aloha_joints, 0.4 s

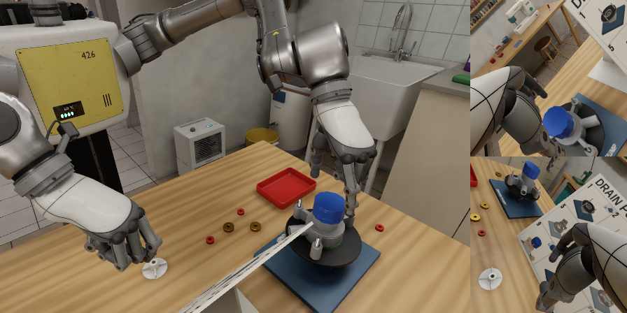R joints 79 73 -79 131 58 -57 61, 600 -178 132, 0 0 -100, 90 43 0, 22, tips 15 24 122, 17 77 123, 7 47 80, -11 44 71. L joints 108 49 -109 88 95 -36 35, 784 110 179, -1 0 -100, -87 49 1, 61, tips 10 2 134, 16 -103 135, 7 -47 80, -11 -43 71. Torso joints 631. Base. Camera 899 -278 477, -55 65 -53, 76 65 0
[1.892, 0.847, -1.895, 1.537, 1.664, -0.621, 0.608, 0.58, 0.010, 0.002, 0.134, 0.016, -0.103, 0.135, 0.007, -0.047, 0.080, -0.011, -0.043, 0.071, 1.385, 1.277, -1.385, 2.280, 1.021, -0.988, 1.069, 0.21, 0.015, 0.024, 0.122, 0.017, 0.077, 0.123, 0.007, 0.047, 0.080, -0.011, 0.044, 0.071, 0.631, 0.000, 0.000, 0.000]

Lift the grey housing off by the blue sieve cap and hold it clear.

[1.882, 0.843, -1.891, 1.526, 1.665, -0.614, 0.596, 0.58, 0.010, 0.001, 0.133, 0.016, -0.104, 0.135, 0.007, -0.047, 0.080, -0.011, -0.043, 0.071, 1.385, 1.277, -1.386, 2.280, 1.022, -0.988, 1.068, 0.21, 0.016, 0.024, 0.122, 0.017, 0.077, 0.123, 0.007, 0.047, 0.080, -0.010, 0.044, 0.070, 0.631, 0.000, 0.000, 0.000]
